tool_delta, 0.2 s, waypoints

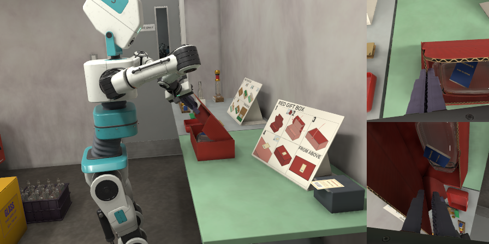R 31 318 1597, 46 61 64, -89 35 30, 16. L 53 390 1774, 63 77 5, 15 -6 -99, 2. Base. Camera 565, -2 24 97, 100 6 0

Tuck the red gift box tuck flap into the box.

R478507493497491484500 L498500501500499500498
